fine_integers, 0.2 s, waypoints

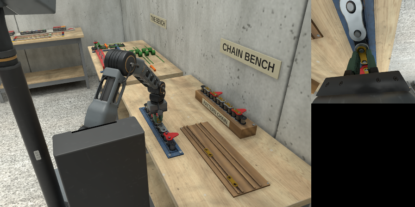R 349 -364 66, 1 0 -100, 6 100 0, 21. Base. Camera -707 47 770, 82 -31 -47, -38 -93 -4
34890,-36368,6554,872,31259,-48,2054,0,0,0

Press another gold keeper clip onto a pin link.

34906,-36379,6447,877,31409,44,3554,5,0,0
